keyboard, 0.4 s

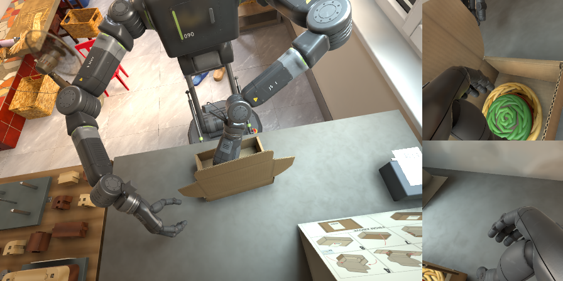R -218 683 123, 65 69 31, 23 21 -95, 48, tips 15 15 124, 21 78 125, 4 79 125, -13 79 122, -27 81 109. L -76 717 292, 0 100 0, 47 0 88, 83, tips 15 4 124, 21 -93 125, 4 -97 125, -13 -97 122, -28 -97 106. Base. Camera 802, -15 87 47, 98 17 0

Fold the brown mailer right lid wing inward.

R> d25 f4 w1 x1 L> a2 f22 w2 e2 x36 thumb 0 -16 1 index 0 16 1 middle 0 17 0 ring 0 16 0 little 0 14 2
